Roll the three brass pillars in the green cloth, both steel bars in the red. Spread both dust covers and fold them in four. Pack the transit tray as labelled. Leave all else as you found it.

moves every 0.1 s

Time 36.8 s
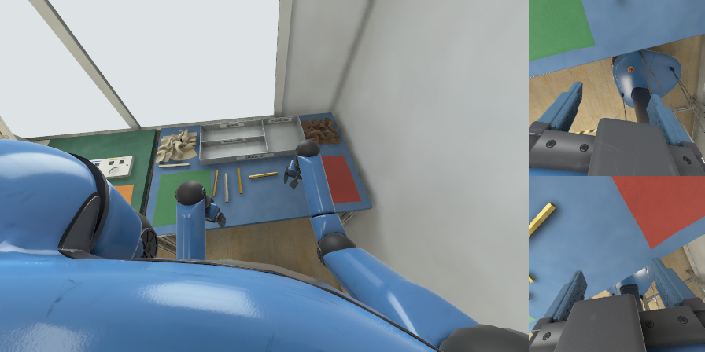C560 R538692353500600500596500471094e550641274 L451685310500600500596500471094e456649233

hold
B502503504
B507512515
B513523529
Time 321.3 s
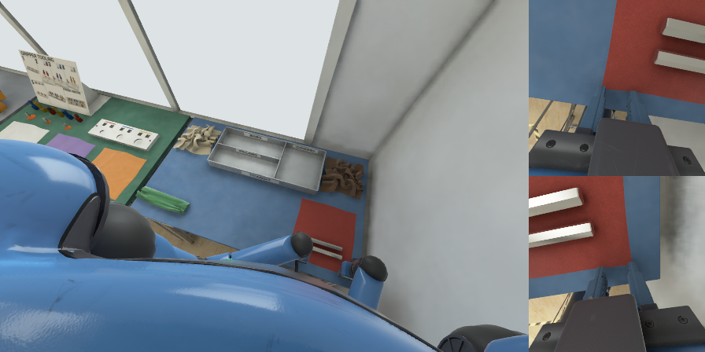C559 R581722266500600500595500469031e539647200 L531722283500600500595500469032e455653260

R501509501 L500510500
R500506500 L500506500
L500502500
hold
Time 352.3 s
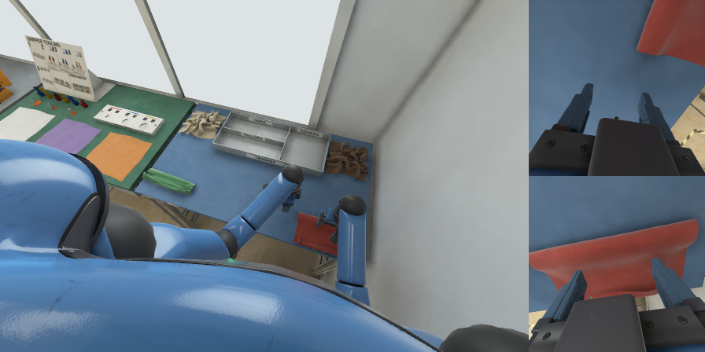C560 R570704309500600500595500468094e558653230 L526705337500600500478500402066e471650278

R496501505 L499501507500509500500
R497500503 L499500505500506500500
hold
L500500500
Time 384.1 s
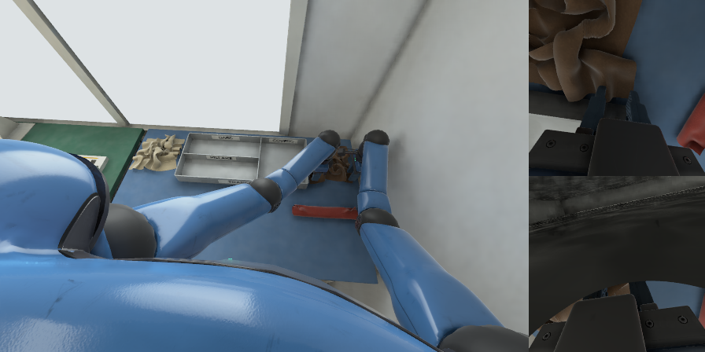C560 R598692364500600499493499400032e575630288 L558692363500600500493500400032e501624307

R501506499501501500500 L500506498
R501508499 L500508498
R501509499 L500510497
R501509499 L500509497500501499500
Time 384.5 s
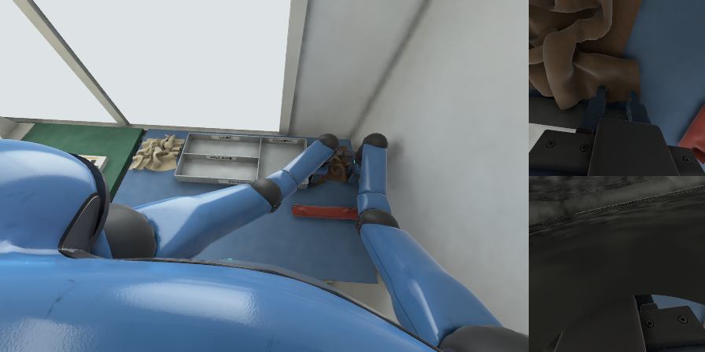C560 R599696364500600500492500400032e575630287 L558696363500600500493500400032e502624307

R501507499 L500507498
R500504499 L500504499
R500502500 L500501500
L500500500
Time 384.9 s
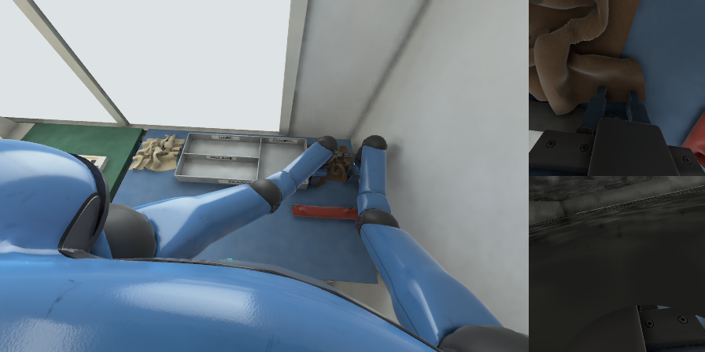C560 R599698363500600500492500400031e576630287 L558698362501600500492500400032e501625307

hold
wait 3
R500501500 L500501500
R500502500
L500501500
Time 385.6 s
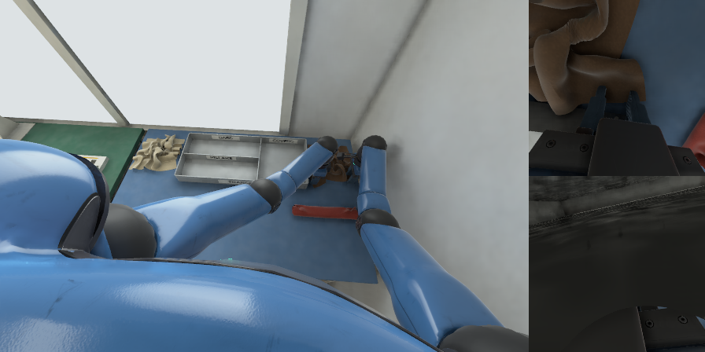C559 R599698364500600501492501400031e576630287 L558698362501600500492500400032e501625307

R500502499 L500502500
R500503500 L500502500
L500503500
hold
R500503500499500500497 L500503500500500500496
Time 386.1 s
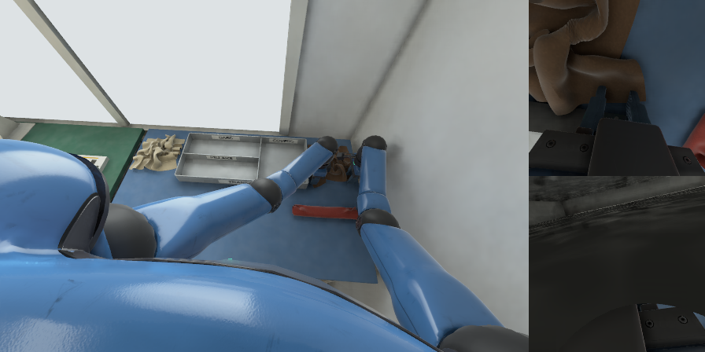C559 R599698364500600501492501400031e576630288 L558698363501600500492500400032e502624308

L500503501
R500504501500500500493 L500503502499500500492
R500504502 L500504502
R500503502499500500496 L500503503500500501490
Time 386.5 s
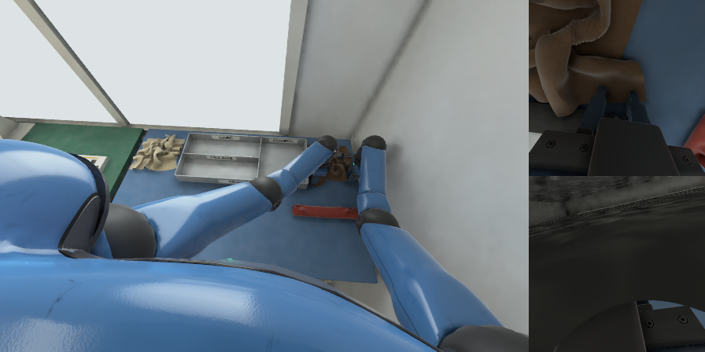C559 R599698365500600501492502400021e576630288 L558698363501600500492500400031e502624309

R500504503
R500504503499500500495 L500503503500500500500
R500503502 L500504503500500500494
R500503501499500501497 L500503503500500500490
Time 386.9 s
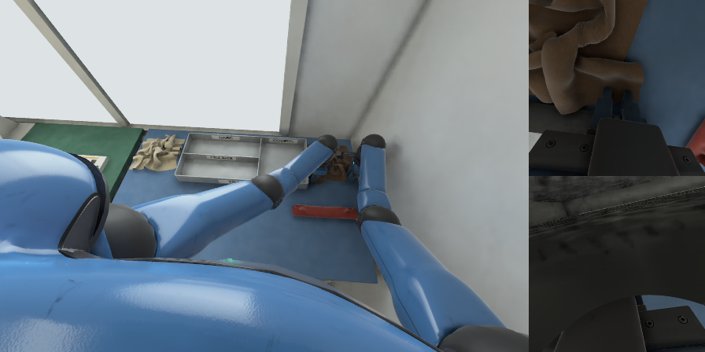C559 R599698366501600501492501400012e576628289 L558698364500600500492500400012e503622309

R500504502 L499503502
R500504502499500500494 L499503503500500500494
R500504503499500500494 L499504505500500500494
R500504504499500500495 L500504505
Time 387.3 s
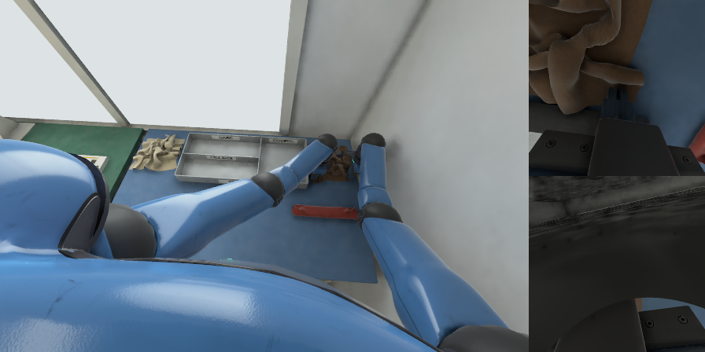C559 R599698367501600501492501400000e576627291 L558698366501600500492500400003e503621311

L500504504500500500495
hold
L499503501
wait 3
R500502500 L499502500
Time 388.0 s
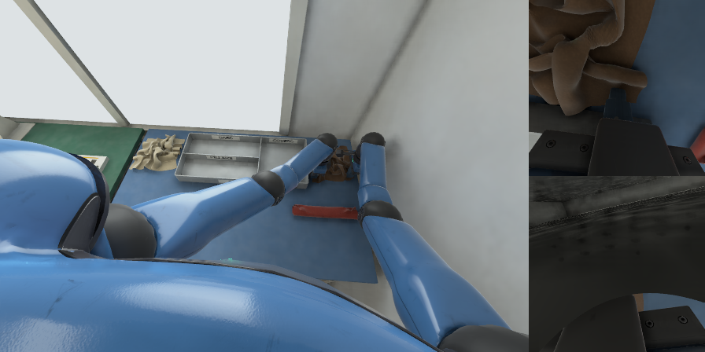C559 R599698367501600500492500400000e576626292 L558698366501600500492500400000e504620311

R500500500 L499500500
R500496500 L499496500
R500492499500500500510 L500492500500500500511
R500490498 L500490499
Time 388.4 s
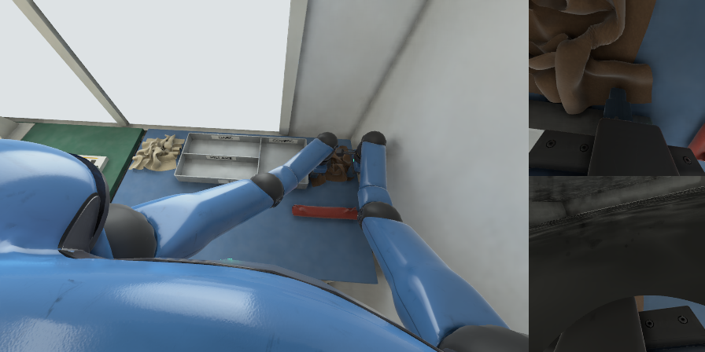C560 R599696367501600500492500400000e576627290 L558697366501600500492500400000e503621309

R500489498500500500529 L500491498500500500531
R500490498 L501492498
R500491498500500500530 L501493499500500500540
R500492499 L500494499499500501540
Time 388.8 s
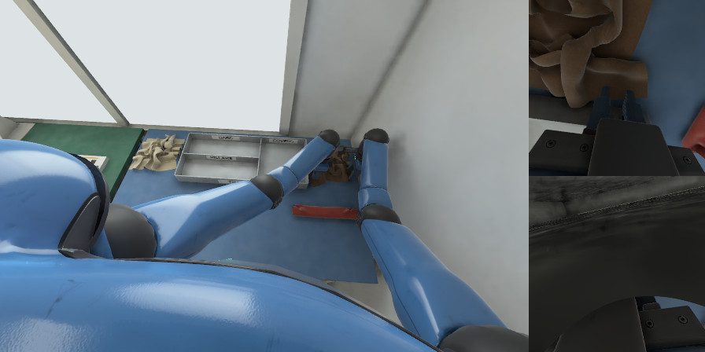C559 R599692366501600500492500400043e576628290 L558693365501600500492500400029e502623309

R500493499 L500495499
R499495499 L501495499500500500500
R499497499
L500499499
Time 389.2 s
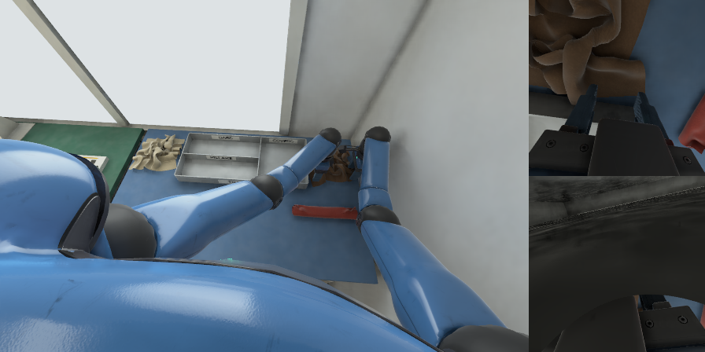C560 R599690366501600500492500400050e576628289 L559691365500600500492500400054e502622309

hold
R500500500
hold
hold
L500502497
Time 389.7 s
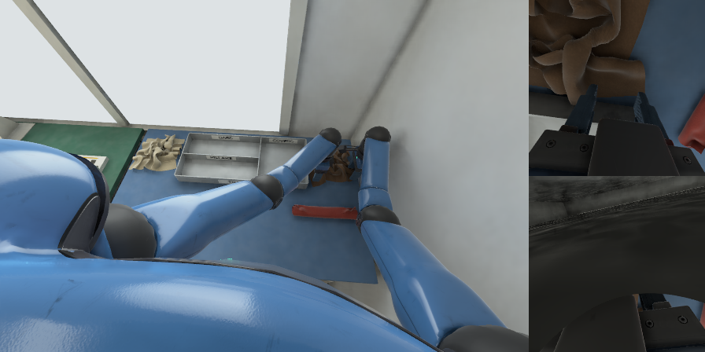C560 R599690366501600500492500400050e575628289 L559691365500600500492500400054e502622309

L501505494
L502509493
L503510493501499500500
L502510494
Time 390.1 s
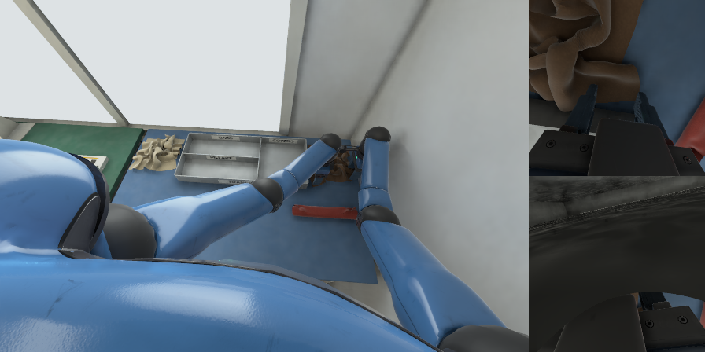C560 R599690366501600500492500400050e576628289 L560695362500600500493500400054e503624307

L501509497
L500507499
L500503500
L500501500
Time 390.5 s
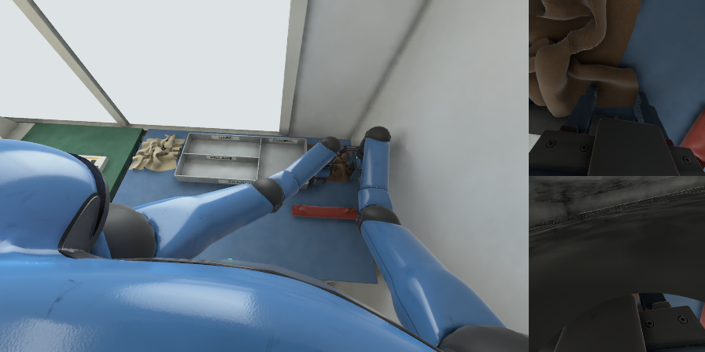C560 R599690366501600500492500400050e576628289 L560698361500600500493500400054e503624307

hold
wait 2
L500501500
L500503500
L500504500
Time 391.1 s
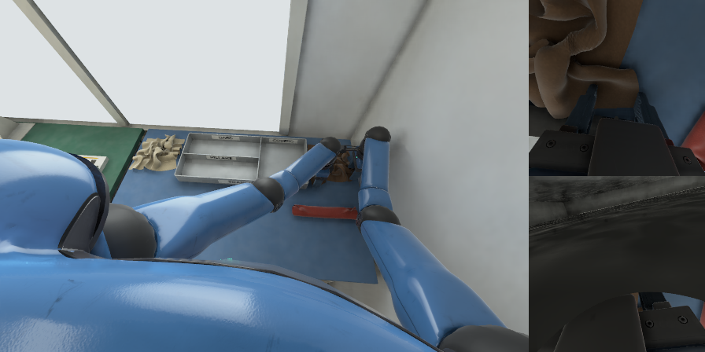C559 R599690366501600500492500400050e576628289 L560698362500600500493500400054e503623307

hold
hold
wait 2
L499503499500500500494
L499503500
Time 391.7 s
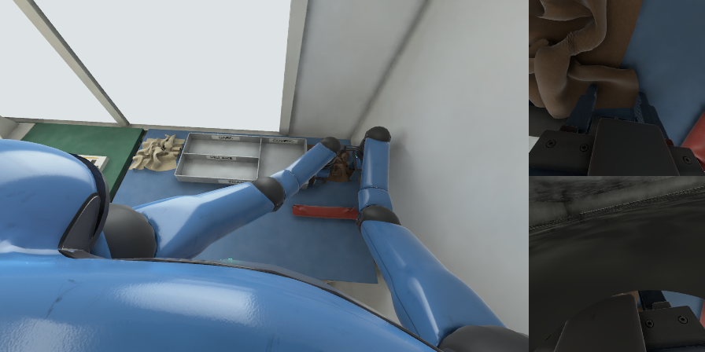C559 R599690366501600500492500400050e576628289 L560698362500600500493500400054e503623308

L500503502500500500490
L500503503
L499503503500500500494
L499503503
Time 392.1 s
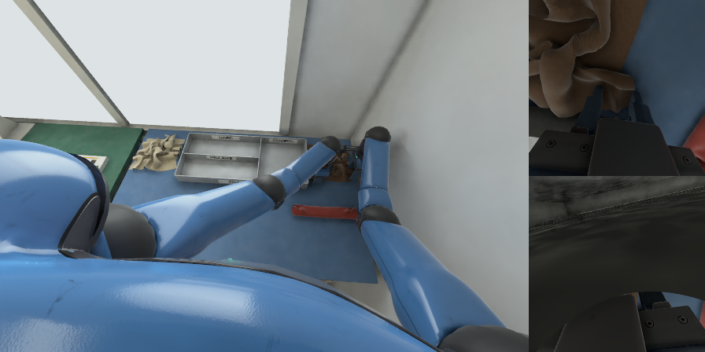C559 R599690366501600500492500400050e576628289 L560698363500600500493500400039e504622309

L499503503500500500495
L499503503
L500503502500500500495
L500503503
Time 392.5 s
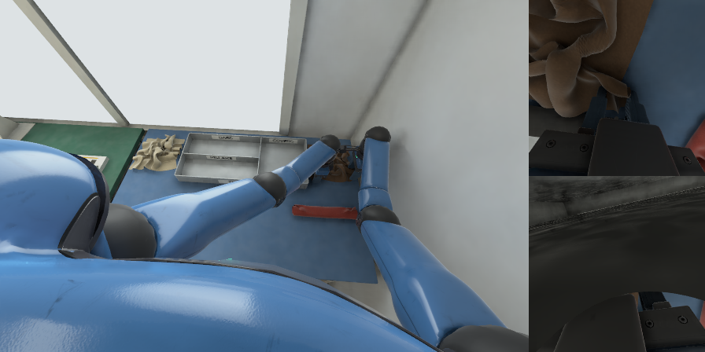C559 R599690366501600500492500400050e576628289 L560698364500600500493500400029e505620310

L500503503500500500495
L499504502
L499504502500500500495
L499504503
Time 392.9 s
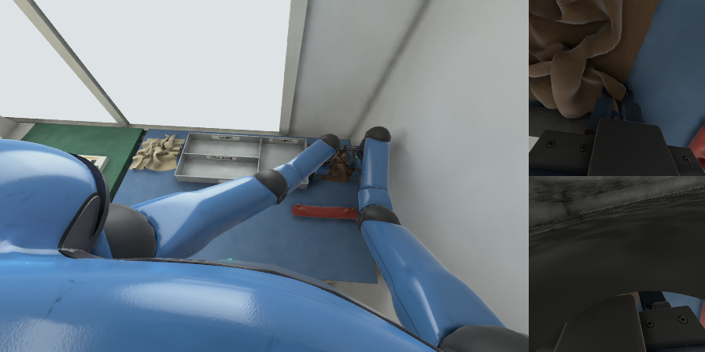C559 R599690366501600500492500400050e576628289 L560698365500600500493500400019e505618311

L500503503500500500495
L499503502
L499504503500500500493
L500504504500500500493
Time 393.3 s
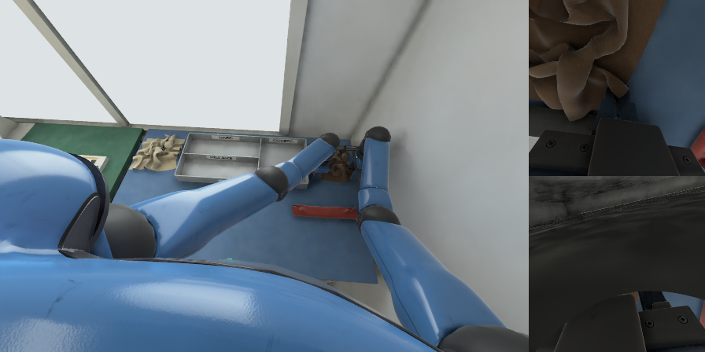C559 R599690366501600500492500400050e576628289 L560698367500600500493500400007e506616313

L500503505
hold
L499504502500500500495
hold
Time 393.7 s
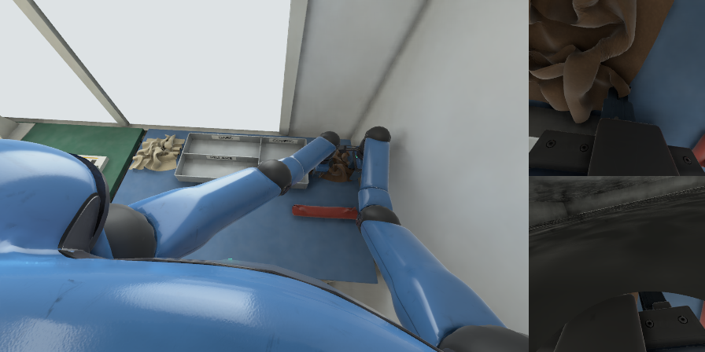C559 R599690366501600500492500400050e576628289 L561698368500600500493500400003e508612315

hold
hold
L499500499
L498499497
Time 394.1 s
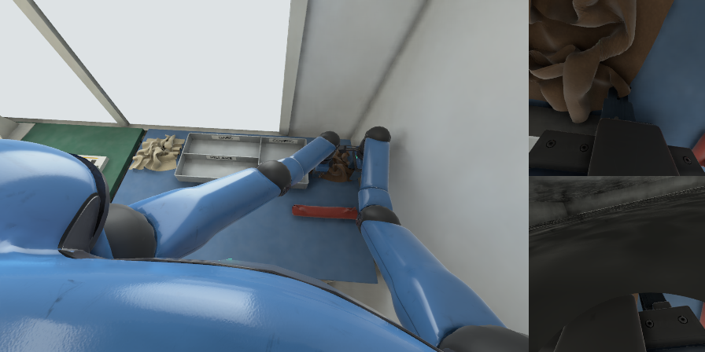C559 R599690366501600500492500400050e576628289 L560698368500600500493500400003e507613314

L497495494
L496489491
L495488487
L495489485
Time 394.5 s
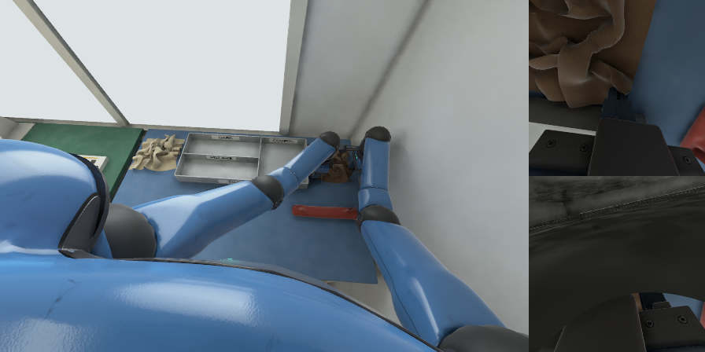C560 R599690366501600500492500400050e576628289 L559694364500600500493500400003e503622309

L495491483
L495493484
L495496488
L497497492
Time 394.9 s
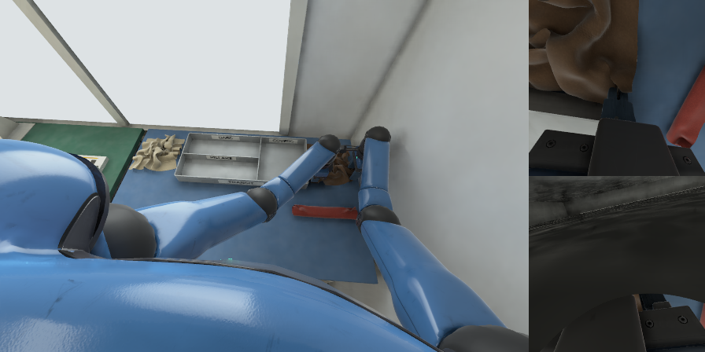C560 R599690366501600500492500400050e576628289 L557691358500600500493500400003e499630303

hold
hold
hold
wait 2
R500499500501499500500 L499500497
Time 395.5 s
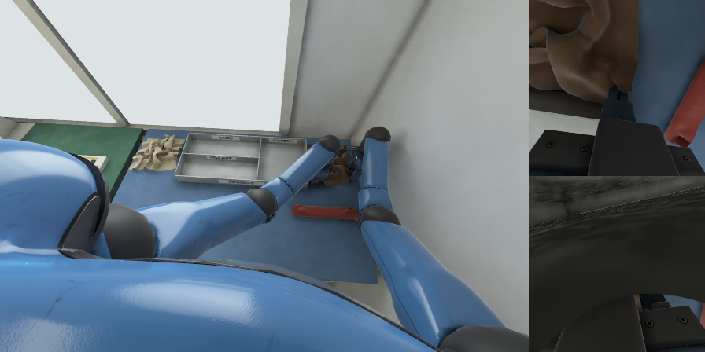C560 R599690366501600500492500400050e576628289 L557691357500600500493500400003e498630302

R499497499 L498499494501500500500
R499495498501498500500 L497498490502500500500
R498494498501497500500 L497497486502500500500
R497493498502496500500 L495497483503500500500
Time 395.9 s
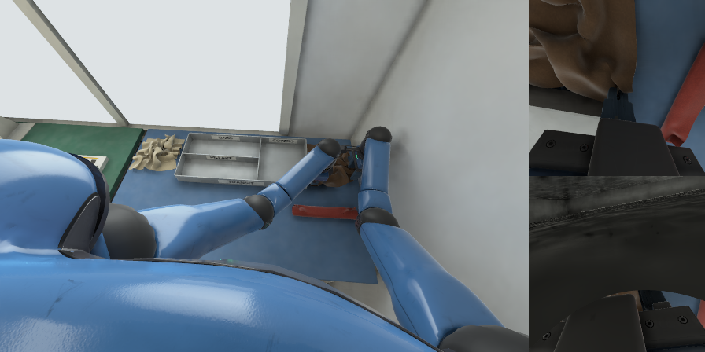C560 R599688365500600502495502400050e575630287 L555690353500600502493502400003e496634298

R497492498503495500500 L493497482503500500500
R496493497502495500500 L490497482503500500500
R496494496501495500500 L488497484
R495496496501495500500 L484498488502500500500
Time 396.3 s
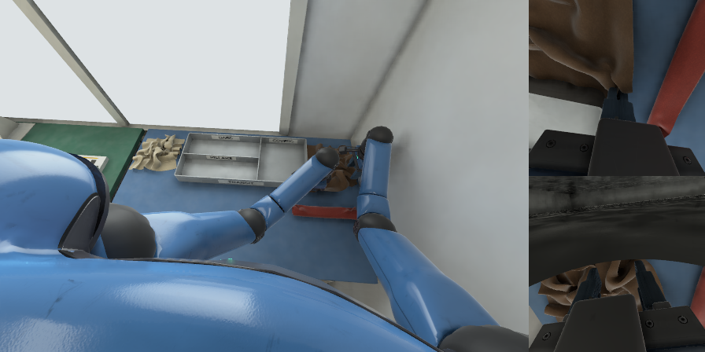C559 R597685364500600505503505400050e574632285 L551689346500600507493507400003e490640291

R494498495501495500500 L481499491
R493499495501495500500 L479499492502500500500
R493499494500495500500 L478499493
R493499494500495499500 L478499494501500500500
